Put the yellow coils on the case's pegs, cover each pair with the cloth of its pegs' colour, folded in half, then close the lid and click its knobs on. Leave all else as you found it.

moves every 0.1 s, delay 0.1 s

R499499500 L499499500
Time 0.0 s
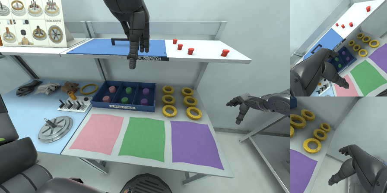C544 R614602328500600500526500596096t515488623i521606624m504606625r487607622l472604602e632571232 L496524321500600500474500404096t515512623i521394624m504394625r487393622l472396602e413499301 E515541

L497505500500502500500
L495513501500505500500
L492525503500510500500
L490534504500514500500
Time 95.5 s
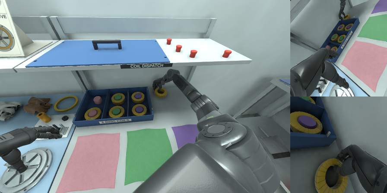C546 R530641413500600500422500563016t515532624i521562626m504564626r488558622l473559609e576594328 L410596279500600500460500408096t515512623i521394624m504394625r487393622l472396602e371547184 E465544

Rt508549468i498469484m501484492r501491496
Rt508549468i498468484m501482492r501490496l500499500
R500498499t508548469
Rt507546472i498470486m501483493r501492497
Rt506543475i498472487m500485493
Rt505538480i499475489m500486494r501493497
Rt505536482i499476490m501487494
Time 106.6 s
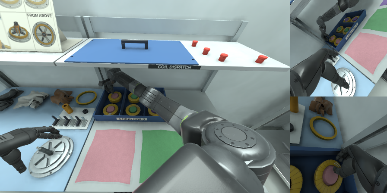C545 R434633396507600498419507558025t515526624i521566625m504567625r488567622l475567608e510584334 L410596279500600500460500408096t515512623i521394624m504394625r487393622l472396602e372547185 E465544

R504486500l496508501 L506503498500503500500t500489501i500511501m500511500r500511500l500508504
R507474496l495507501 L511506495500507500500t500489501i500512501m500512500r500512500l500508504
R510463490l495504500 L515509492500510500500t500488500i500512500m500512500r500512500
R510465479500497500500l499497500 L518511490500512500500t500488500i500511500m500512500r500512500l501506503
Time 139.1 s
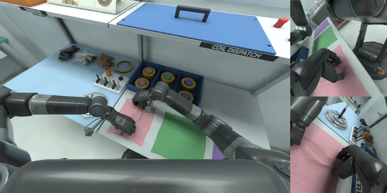C557 R492640327500600500408499540041t517518625i521574626m504576626r488574622l473577610e580613282 L473640287501600500408501540033t515483625i521434626m504435625r488435622l473433609e380565288 E500554

hold
hold
hold
Rt501508500i500493500m500493500r500492500l500493500
Rt501511500i500490500m500488500r500490500l500489500
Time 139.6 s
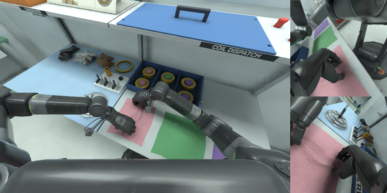C557 R492640327500600500408499540041t517518625i521574626m504575626r488574622l473577610e580613282 L473640287501600500408501540033t515483624i521435626m504436625r488436622l473434609e380565288 E500554

hold
hold
Rt500503500
hold
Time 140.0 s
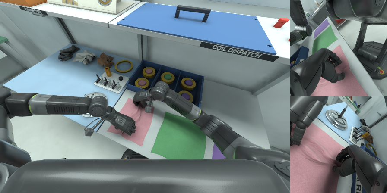C557 R492640327499600500408499540023t518527625i520564626m504566626r488564622l473566610e580613282 L473640287501600500408501540033t515483624i521435626m504436625r488436622l473434609e381565288 E500554

hold
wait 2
Lt501490500i500503500m500502500r500502500l500502500
Lt502487500
hold
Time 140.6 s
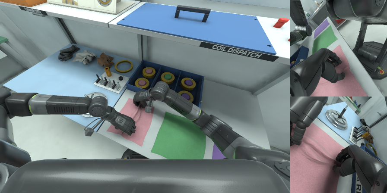C557 R492640327500600500408500540021t518528625i520564626m504565626r488564622l473566610e580612282 L473640287501600500408501540031t515481625i521435626m504436625r488436622l473434609e381565288 E500554

hold
hold
hold
hold
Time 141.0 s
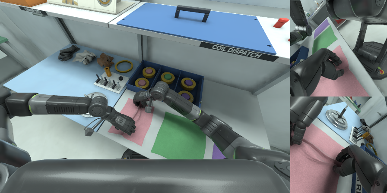C557 R492640327500600500408500540021t518528625i520564626m504565626r488564622l473566610e580612282 L473640287501600500408501540020t516471625i521436626m504437625r488438622l473435609e381565288 E500554

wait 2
Rt497506500i501494500m500494500r500495500l500494500 Lt499495500i500509499m500505500r500505500l500505500
hold
Rt497507499i500493499m500494499r500495500l500494500 Lt499495500i500504499m500505500r500505500l500505500
Rt498504499i500493500m500493499r500495500l500494500 Lt499494500m500506500r500505500l500505500
Rm500494500r500495500l500494500 Lt500493499r500505500l500505500
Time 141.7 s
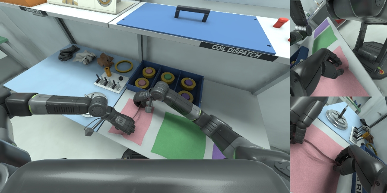C557 R492640327500600500409500540011t516531625i521556626m504558625r488558622l473559610e580613283 L473640287500600500408500540012t515468625i521439626m504442626r488443622l473442609e380565288 E500554

Ri500494500m500495500r500495500l500494500 Lt500492499m500506499r500505500l500505500
Ri500493499m500494500r500494500l500494499 Lt501487496i500506498m500504498
Ri500493498m500494499r500494500l500494499 Lt504468485i499517493m500510495
Rm500494499r500494500 Lt507452469i499526487m501514492r500502500l500501500
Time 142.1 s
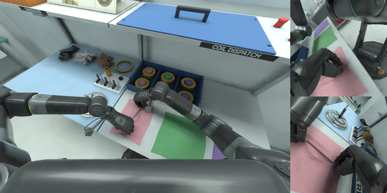C557 R492640327500600500409500540005t516531625i522550626m504552626r488551622l473551609e580613282 L473640287500600500408500540000t515459623i521444624m504446625r488448622l472446609e381565288 E500554

Rt500515496i499493497m501496498l500498500 Lt509453465i499526486m501515492
Rt503536485i497483492m501492495
Rt507552469i496474485m501487492
Rt509555463i495470482m501487492 Lt509455466i499528486l500501500
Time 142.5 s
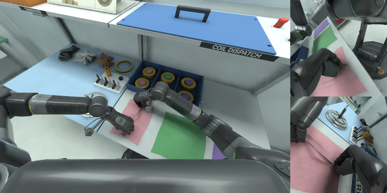C557 R492640327500600500409500540000t515534625i522549625m504547624r488548622l473549609e580613282 L473640287500600500408500540000t515457622i520444624m501448624r488450622l472447609e381565288 E500554

Ri495469481m501487492
Rt509552464i495468480 Lt509455466i499528485m504514493
Rm501485492 Lr500501500l500501500
hold
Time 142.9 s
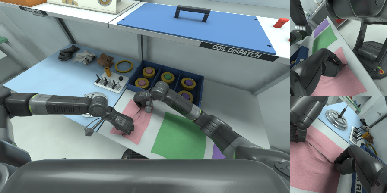C557 R492640327500600500409500540000t516537624i522550626m504547624r488547622l473549609e580612282 L473640287500600500408500540000t515456622i521443625m503448624r488450622l472448609e381565288 E500554

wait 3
R500500500t508551464 L500499499
R500498500 L500497499
R500495500501500501500 L500493499499500499500
R500491500501500502500 L500490500
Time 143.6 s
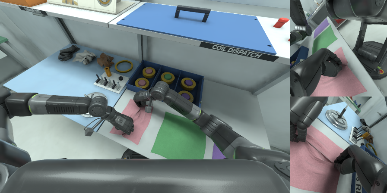C557 R492639327500600500409500540000t516538624i522550626m504547625r488547622l473549609e580612282 L473639287500600500408500540000t515456622i521443625m503448625r487450622l472449609e380565288 E500554

R501487499501500502500m502485491 L500487499499500498500m502515492
R501485499501500502500 L501486499
R501482500501500502500 L501483499499500498500
R501481500501500503500 L501481500499500498500
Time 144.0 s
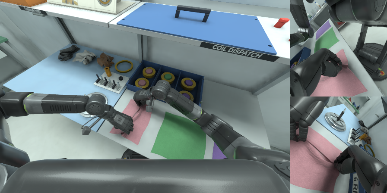C557 R492634327497600501408497540000t516539624i522550626m504547625r488547622l473549609e581611283 L473634286503600499409503540000t515456622i521443625m504448625r488450622l472449609e379562286 E500554

R501480500501500503500 L500480500499500498500
R501480500501500503500 L500480500499500498500
R501479500501500502500 L500480500499500498500
R502479499501500502500 L500480500499500497500
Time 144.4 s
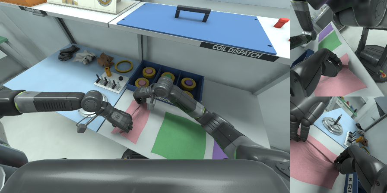C557 R492627327493600503409493540000t516539624i522550626m504547625r488547622l473549609e581610285 L473627287506600497409506540000t515456622i521443625m504448625r488450622l472449609e377560284 E500554

R501480499501500502500 L500480499499500497500
R501480500501500503500 L500480499498500498500
R501480500501500503500 L501480499499500498500
R502481500501500502500 L501481500499500498500e497491497
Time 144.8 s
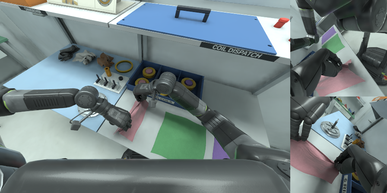C557 R492619327490599504409489540000t516539624i522550626m504547625r488547622l473549609e582608287 L473619287509599496409510540000t515456622i521443625m504448625r488450622l472449609e375557282 E500554

R502483499501500502500 L501483500499500498500
R501485499 L500486500499500498500
R501489500 L500490499
R500493500500500501500 L501493499
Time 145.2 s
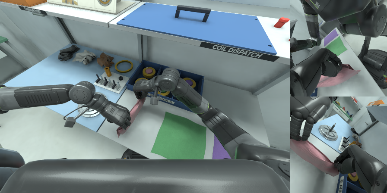C557 R492613327488599505409487540000t516539624i522550626m504547625r488547622l473549609e581606289 L473613287512599495409513540000t515456622i521443625m504448625r488450622l472449609e374555280 E500554

R501496500 L501496500
hold
hold
hold
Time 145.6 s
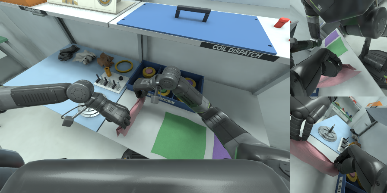C557 R492612327487599505409486540000t516539624i522550626m504547625r488547622l473549609e582606289 L473612287512599495409513540000t515456622i521443625m504448625r488450622l472449609e374554280 E500554

hold
hold
L501499499
hold
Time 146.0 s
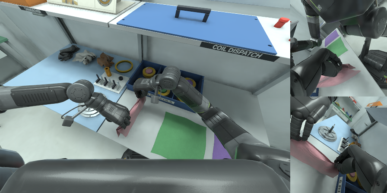C557 R492612327487599505409486540000t516539624i522550626m504547625r488547622l473549609e582606289 L473612287512599495409513540000t515456622i521443625m504448625r488450622l472449609e374554280 E500554

hold
hold
hold
hold
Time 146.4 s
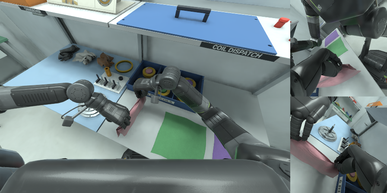C557 R492612327487599505409486540000t516539624i522550626m504547625r488547622l473549609e582606289 L473612287512599495409513540000t515456622i521443625m504448625r488450622l472449609e374554280 E500554

hold
hold
hold
hold
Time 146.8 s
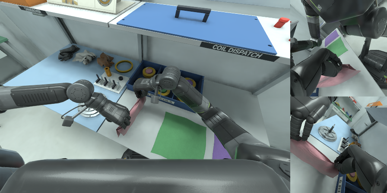C557 R492612327487599505409486540000t516539624i522550626m504547625r488547622l473549609e582606289 L473612287512599495409513540000t515456622i521443625m504448625r488450622l472449609e374554280 E500554

hold
R500496501501500501500 L500496501499500499500
R499492503502500502500 L499493503499500497500
R498487505504499503500 L497488506499500496500
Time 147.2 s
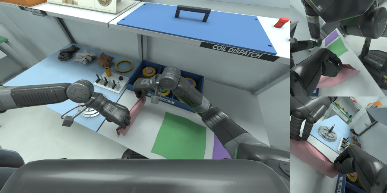C557 R492611327487599506410485540000t516539624i522550626m504547625r488547622l473549609e581606289 L473611287513599494410515540000t515456622i521443625m504448625r488450622l472449609e373554280 E500554

R497484507504499504500 L496485507499500495500
R496480511505500506500 L495480512498500493500
R496477515506500507500 L494477516498500491500
R498478520507500507500 L495478522498500491500
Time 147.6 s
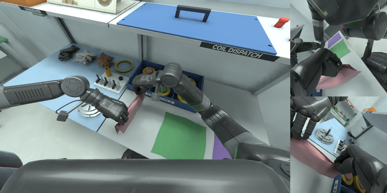C557 R490606330482598511410479538000t516539624i522550626m504547625r488547622l473549609e581605290 L472606290520598493411521540000t515456622i521443625m504448625r488450622l472449609e372554277 E500554

R499482525506500506500 L497482525498500493500
R502489528505500503500 L501488528499500495500e506498511
R503493530505500501500 L504493530500500497500
R505496531505500500500 L505497531501500498500
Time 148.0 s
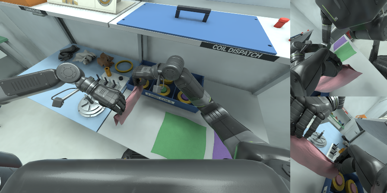C557 R490598341475595519412469536000t516539624i522550626m504547625r488547622l473549609e580602294 L471598301530595490414532539000t515456622i521443625m504448625r488450622l472449609e373553278 E500554

R506498531504500500500 L506498531501500499500
R506499530504500500500 L506499530502500499500
R506499530503500500500 L506499530
R506499530503500500500 L506500530501500499500
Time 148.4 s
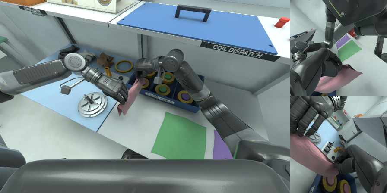C557 R491598354475594524412468534000t516539623i522550626m504547625r488547622l473549609e579599297 L473598313532594492414532540000t515456622i521443625m504448625r488450622l472449609e377555285 E500554

R506499530504500500500 L506499530501500499500e514500518
R506499530504500500500 L506499530501500498500e514500517
R506498530504500500500 L506499530e515500517
R506499531503500499500 L506499530501500499500
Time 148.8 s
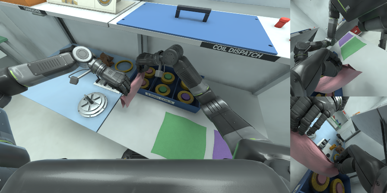C557 R493598366475593528412466532000t516539623i522550626m504547625r488547622l473549609e577596300 L475598325534594492415534540000t515456622i521443625m504448625r488450622l472449609e383556292 E500554

R505499531504500499500 L506499530502500499500
R505499530504500500500 L505499530
R506498530504500500500 L505499530501500499500
R506498530503500500500 L506498530501500499500e520501517
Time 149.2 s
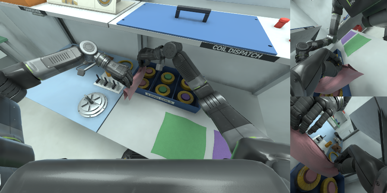C557 R495598378476592532411466531000t516539623i522550626m504547625r488547622l473549609e574591303 L477598338535594493415534541000t515456622i521443625m504448625r488450622l472449609e390557299 E500554

R506499530503500499500 L506499530501500499500e520501515
R505500530504500500500 L506499529502500499500e521500516
R506499530504500500500 L505499530e523502515
R506499530504500500500 L505499530501500499500e525502515
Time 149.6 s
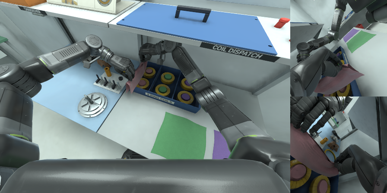C557 R497598391476590535411465529000t516539623i522550626m504547625r488547622l473549609e569586307 L479598350537593495416535541000t515456622i521443625m504448625r488450622l472449609e399557305 E500554

R506497530504501499500 L505499529501500498500e527502516
R505499527 L505499526e527504514
R504499524503500499500 L505499524501500499500e527507512
R504499520 L504499519
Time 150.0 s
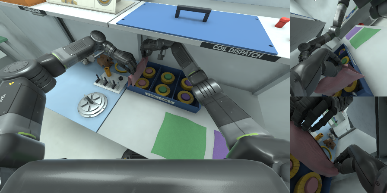C557 R499598402477589538411465528000t516539623i522550626m504547625r488547622l473549609e562579311 L481598362538592495417537542000t515456622i521443625m504448625r488450622l472449609e410559311 E500554

R503499516503500500500 L503500516501500500500
R503498512 L502498512
R502498509 L502498509
R502499506 L501498506
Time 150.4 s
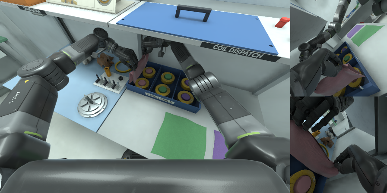C557 R500598408477588541411464527000t516539623i522550626m504547625r488547622l473549609e559575313 L482598368539592496417537542000t515456622i521443625m504448625r488450622l472449609e416559313 E500554

R501498504501500500500 L501498504
hold
R501499500 L500498499501500499500
hold
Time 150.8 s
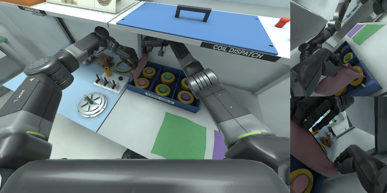C557 R500598411477588541411464527000t516539623i522550626m504547625r488547622l473549609e557573314 L483598370539592496417537542000t515456622i521443625m504448625r488450622l472449609e419559314 E500554

L500499498
hold
hold
hold
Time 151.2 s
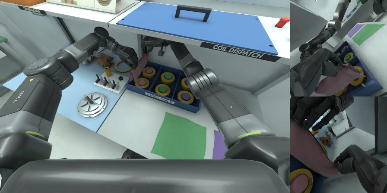C557 R501598411477588541411464527000t516539623i522550626m504547625r488547622l473549609e556573314 L483598370540592497417537542000t515456622i521443625m504448625r488450622l472449609e419559314 E500554

hold
hold
hold
hold
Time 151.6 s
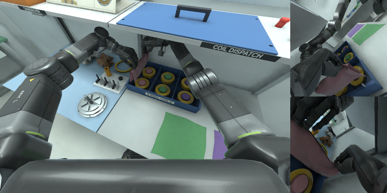C557 R501598411477588541411464527000t516539623i522550626m504547625r488547622l473549609e556573314 L483598370540592497417537542000t515456622i521443625m504448625r488450622l472449609e419559314 E500554

hold
hold
R502501498 L501501498500500502500
R502503498 L502504497501499503500
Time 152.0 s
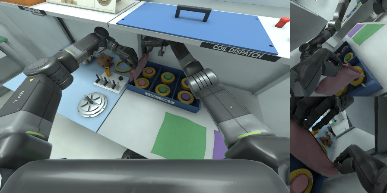C557 R500598411477588541411464527000t516539623i522550626m504547625r488547622l473549609e556573314 L483598370540592497417537542000t515456622i521443625m504448625r488450622l472449609e419559314 E500554

R503507497500500501500 L503507496502499505500
R503509496 L503509495502499506500
R505512496500499502500 L504510495503499508500
R505512496500499502500 L505512495503499509500
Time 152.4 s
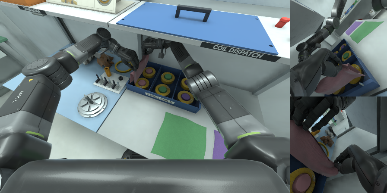C557 R501602410475588541411463526000t516539623i522550626m504547625r488547622l473549609e557575313 L484602369532595500414529542000t515456622i521443625m504448625r488450622l472449609e417559314 E500554

R507513495 L507512494503499509500
R508512494500500502500 L508512493503498509500
R510511494499500503500 L510510493504498510500
R511510494499499503500 L511509493504498511500e503491502
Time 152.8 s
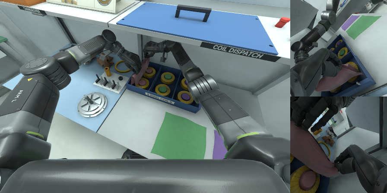C557 R504607408473587540412460526000t516539623i522550626m504547625r488547622l473549609e560580311 L486607368520598505410516541000t515456622i521443625m504448625r488450622l472449609e417558314 E500554

R512508494499499503500 L513508492504499511500e506489503
R513508493 L514508492504499511500
R513507493500500502500 L514508492504499510500
R512507494500499502500 L514507493504499510500i498529484m501515491
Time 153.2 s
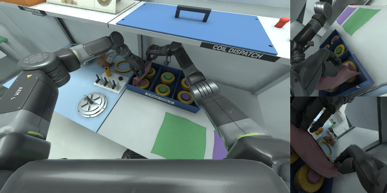C557 R508611407470587539413458526000t516539623i522550626m504547625r488547622l473549609e563584309 L490611366505599510409501541000t515456622i521443625m504448625r488450622l472449609e419555315 E500554

R512508494499499503500 L513508493504498510500
R511509494499499503500 L513509493504498510500
R512510494 L513509493504499511500
R511509495500500502500 L513509493504499511500
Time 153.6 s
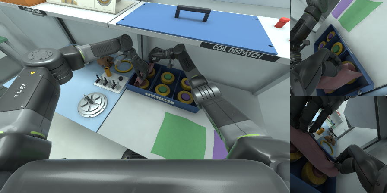C557 R513615405466586538414455525000t516539623i522550626m504547625r488547622l473549609e565587308 L495615364491598515409486538000t515456622i521443625m504447625r488450622l472449609e424552316 E500554

R511509495500500503500 L512510493504499511500
R510510494499500503500 L510510494504499510500
R509510495499499502500 L510510494503499509500
R509511495 L509511494503499508500e518496503
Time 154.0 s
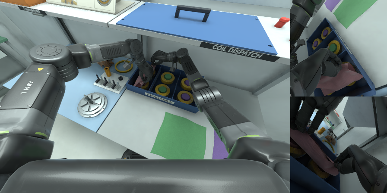C557 R517619403463585537416453526000t516539623i522550626m504547625r488547622l473549609e567589306 L499619362478595520411472536000t515456622i521443625m504447625r488450622l472449609e430550318 E500554

R507510496500500502500 L508510495502499506500e517497503
R507508496 L507508496502500505500
R505506497500500501500 L505507497502500504500
R503504498 L503505497502500503500
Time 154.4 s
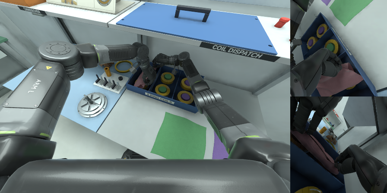C557 R519622402462585537417451526000t516539623i522550626m504547625r488547622l473549609e568591305 L501622361471593522413465535000t515456622i521443625m504447625r488450622l472449609e435549318 E500554

R501502498
hold
hold
hold
Rt507545469i496471483m502489492r499501500l499502500 Lt507460472i498526487m501513492r500499500l500499500
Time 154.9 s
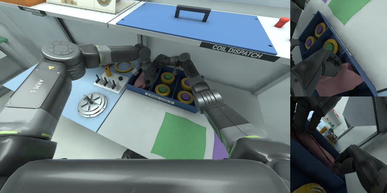C557 R520623402461585537417451525000t516539623i522550626m504547625r488547622l473549609e568591304 L502624361469592523414463534000t515456622i521443625m504447626r488450622l472449609e436549318 E500554

Rt503526487i498488493m501501497r499509500l498507501 L500498499t503480489i499513494m500502496r500492500l500493500
R499498499t500498499i499509499m500515500r500515501l499516501 Lt500507500i500496499m500490499r500485501l500485500
Rt500487501i499515500m500518501r500517501l500517500 Lt500518502i500490500m501487500r500488499
Rt500482502i498516499m500519501r501509499 Lt500521503i499489501m501488501r500490499l500492500
Rt500486502m500510501r500507499l501507499 Lt500516503i500492501m501493501r500494499l500494500
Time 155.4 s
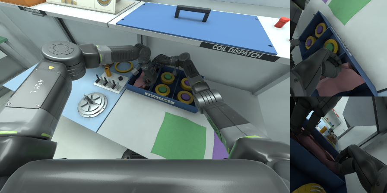C557 R520623402461585537417451525005t515539622i521558625m504559624r487561623l471563610e568591305 L502624361469592523414463534006t515460622i521440624m503439625r487438622l472436610e436549318 E500554

Rt500495501i500504500m500503501 Lt500505501i500498500m500494501
Rm500499500 Lm500495501
R500498499t500501500 Lt500498500m500495501
Ri500499500 L500499498m500494501
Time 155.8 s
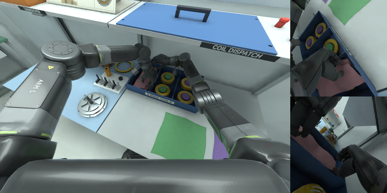C557 R520623402461585537417451525027t515526625i521568625m504567625r487568622l472570609e568591305 L502623361469592523414463534026t515474625i521432625m504435625r487432621l472430610e436549318 E500554

R500497499
L500498498m500494501
R500497498
R500497498 L500498499m500495502
hold
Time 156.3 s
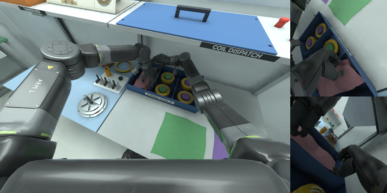C557 R520623402461585537417451525027t515526625i521568625m504567625r487568622l472570609e568591305 L502623361469592523414463534027t515474625i521432625m504431625r487432621l472430610e436548318 E500554

R499498499 L500498499m500498501
R499498499
hold
Lm500501500
hold
Lm500502500
Lm500502499
Lm500502499
R499498498 L498498499
